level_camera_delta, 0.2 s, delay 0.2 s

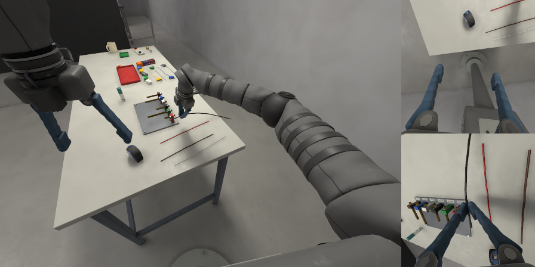R -94 491 614, -18 94 30, 49 35 -80, 2. L -242 263 235, 0 100 0, 99 0 17, 124. Camera 1428, 0 72 70, 100 0 0

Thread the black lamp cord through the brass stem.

R523510602521508514498
